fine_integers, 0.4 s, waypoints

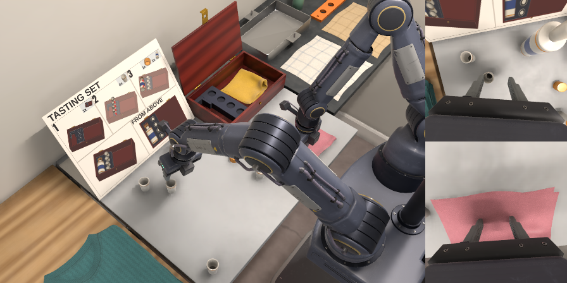R 341 -53 14, 0 0 -100, -4 -100 0, 59. L 550 289 81, 26 -2 -97, -26 -96 -5, 54. Base. Camera 23 764 1149, 39 -47 -80, -76 -64 1
34101,-5301,1362,31378,-561,-38,5893,55022,28899,8094,-30752,4185,-4054,5382,0,0,0

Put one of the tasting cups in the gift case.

34049,-5327,1288,31381,-529,-23,5909,61291,35004,7556,-30887,-772,-4899,5382,-3,-12,1
